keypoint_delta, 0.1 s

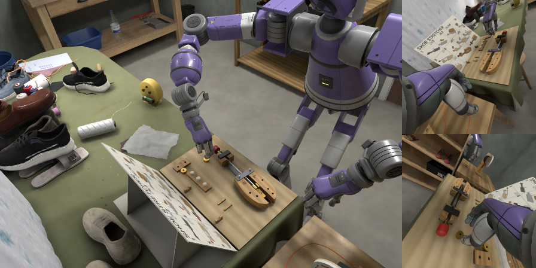R -45 790 758, 1 100 -4, 42 -4 -91, 31, tips 15 24 124, 23 69 125, 6 70 125, -10 40 66. L 280 724 472, 0 100 0, 100 0 -4, 41, tips 15 -18 125, 21 -73 125, 4 -75 125, -12 -74 122. Base. Camera 1595, -5 68 73, 100 8 0

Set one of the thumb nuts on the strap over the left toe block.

R500500500502500496498500504t500499500i500500500m500500500r500500500 L500500500492500501508500500t500495500i500505500m500505500r500505500
